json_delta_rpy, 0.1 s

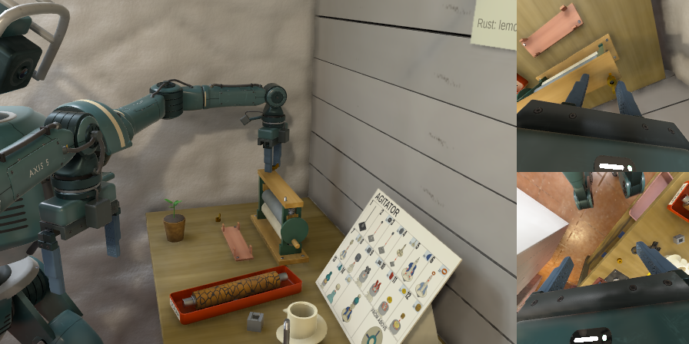R 283 -58 276, 0 0 -100, 0 100 0, 110. L 244 743 189, 0 0 -100, 3 100 0, 48. Base. Camera 809 -575 675, -40 86 -33, 91 42 1

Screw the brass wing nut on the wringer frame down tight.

{"left": {"position": {"x": 4.4, "y": -5.2, "z": 0.0}, "rotation": {"roll": 0.0, "pitch": 0.0, "yaw": 2.3}}}
